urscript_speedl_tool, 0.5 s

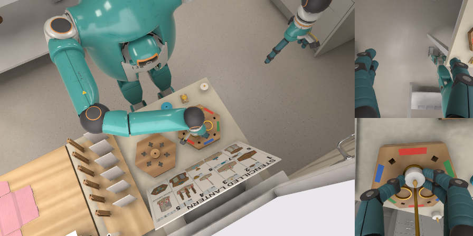R 43 992 329, 7 99 14, -84 -2 54, 27, tips 0 -22 145, 12 22 147, -12 22 146. L 362 778 555, 0 100 0, -88 0 -47, 126, tips 0 75 145, 12 -74 147, -12 -74 147. Base. Camera 1885, -3 93 36, 100 3 0

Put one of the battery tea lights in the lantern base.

speedl(in_tool([-0.001, 0.001, 0.002, 0.00, 0.00, 0.00]), a=5) # right
rq_move(230) # right
set_thumb([0.000, 0.000, 0.000]) # right
set_index([0.000, 0.000, 0.000]) # right
set_middle([0.000, 0.000, 0.000]) # right
speedl(in_tool([0.000, 0.000, 0.000, 0.00, 0.00, 0.00]), a=5) # left
rq_move(0) # left
set_thumb([0.000, 0.000, 0.000]) # left
set_index([0.000, 0.000, 0.000]) # left
set_middle([0.000, 0.000, 0.000]) # left
set_base([0.000, 0.000, 0.000])
